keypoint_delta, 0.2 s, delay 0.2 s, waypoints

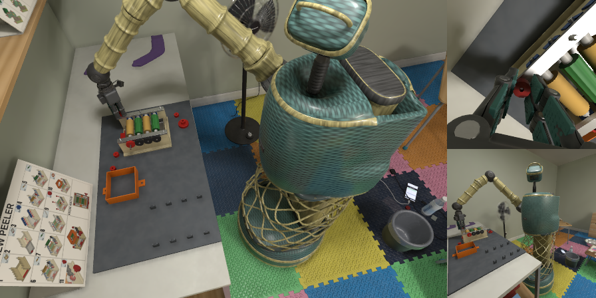R -536 882 875, 0 100 -1, 65 0 -76, 22. Base. Camera 1012, -3 81 59, 100 4 0

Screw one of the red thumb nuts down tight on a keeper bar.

R500498500484500483520500519 B500500500
